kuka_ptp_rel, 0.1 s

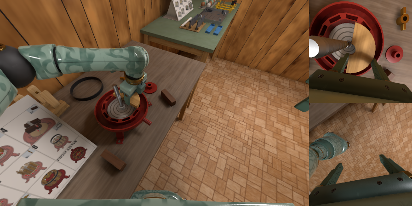R joints 120 80 -85 122 -126 139 127, 365 -371 323, 1 1 -100, 70 -71 0, 110. L joints 96 21 -100 92 111 -105 -15, 516 102 118, 11 18 -98, 85 -52 0, 66. Torso joints 299. Base. Camera 156 1 546, 60 1 -80, 1 -100 0

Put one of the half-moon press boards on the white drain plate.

L: PTP_REL {A1 -0.38, A2 1.56, A3 0.01, A4 1.43, A5 -0.71, A6 0.64, A7 0.21}
L: GRIP(56.0)
